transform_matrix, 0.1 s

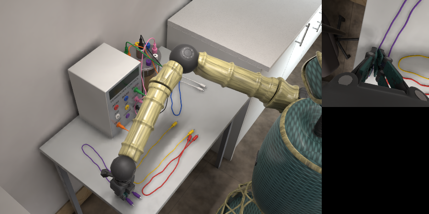R 674 266 30, 12 -5 -99, -34 -94 1, 4. Base. Camera 357 805 1283, 19 -62 -76, -95 -31 2
matrix: 0.933 -0.337 0.125 0.674 -0.333 -0.941 -0.054 0.266 0.135 0.009 -0.991 0.030; gripper: 0.004
base: 0.000 0.000 0.000

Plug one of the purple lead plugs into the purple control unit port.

matrix: 0.932 -0.338 0.132 0.675 -0.334 -0.941 -0.050 0.267 0.141 0.003 -0.990 0.025; gripper: 0.016
